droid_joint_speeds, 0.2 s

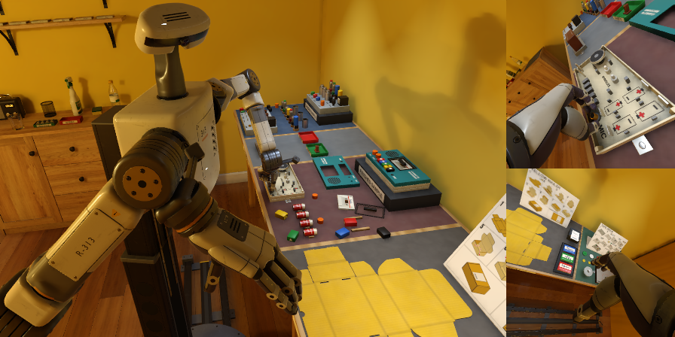R joints -50 71 95 119 93 -98 10, 327 -502 491, 0 0 -100, 100 0 0, 96, tips 15 -12 123, 21 106 124, 4 106 125, -13 107 122, -28 104 102. L joints 62 80 -123 117 -144 80 -9, 233 499 39, 1 4 -100, 30 -95 -3, 22, tips 14 -29 124, 24 -65 125, 6 -66 125, -10 -42 60, -22 -40 54. Torso joints 820. Base. Camera 408 -871 891, -16 86 -48, 99 16 -5

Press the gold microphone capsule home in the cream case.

[0.00, 0.00, -0.01, -0.01, 0.00, 0.01, 0.00, 0.00, 0.000, 0.000, 0.000, 0.000, 0.000, 0.000, 0.000, 0.000, 0.000, 0.000, 0.000, 0.000, 0.000, 0.000, 0.000, 0.06, 0.12, 0.06, 0.12, 0.02, 0.09, -0.10, 0.78, 0.000, 0.000, 0.000, 0.000, 0.000, 0.000, 0.000, 0.005, 0.000, 0.000, 0.012, 0.015, 0.007, 0.010, 0.018, 0.000, 0.000, 0.000, 0.00]
